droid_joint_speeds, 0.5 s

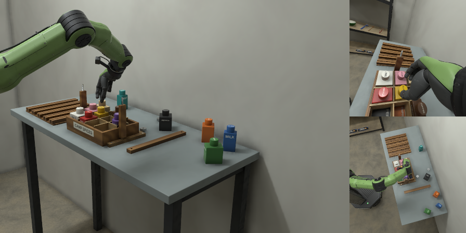R joints -32 132 84 48 120, 526 -355 143, -14 21 -97, 84 54 0, 38, tips 15 20 125, 24 73 126, 6 73 126, -10 40 66. Torso joints 582. Base. Camera -827 -964 557, 93 21 -32, 23 -97 4

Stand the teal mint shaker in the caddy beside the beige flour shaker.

[0.04, 0.01, -0.03, 0.06, 0.02, 0.61, 0.000, 0.000, 0.000, 0.000, 0.000, 0.000, 0.000, 0.000, 0.000, 0.000, 0.000, 0.000, 0.000, 0.000, 0.000, 0.000]
